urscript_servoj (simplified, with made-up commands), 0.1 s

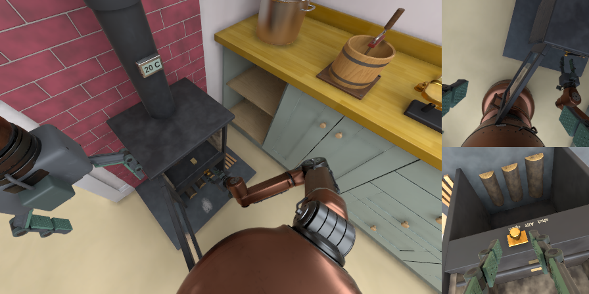R joints 22 57 -54 122 -13 -61 83, 585 -260 433, 69 1 -73, -1 100 1, 49. L joints 153 61 -94 92 -47 100 -117, 507 65 1035, 0 0 -100, 0 -100 0, 138. Torso joints 112. Camera 288 -47 1380, 37 -35 -86, -69 -73 0
right: servoj([0.3795, 1.0029, -0.9512, 2.1272, -0.2260, -1.0654, 1.4402])
right: rq_move(164)
left: servoj([2.6653, 1.0603, -1.6409, 1.6081, -0.8189, 1.7444, -2.0387])
left: rq_move(0)
set_torso([0.112])

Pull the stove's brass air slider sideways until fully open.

right: servoj([0.3405, 1.0538, -0.9372, 2.2662, -0.2188, -1.1535, 1.4281])
right: rq_move(121)
left: servoj([2.6653, 1.0592, -1.6407, 1.6069, -0.8191, 1.7446, -2.0389])
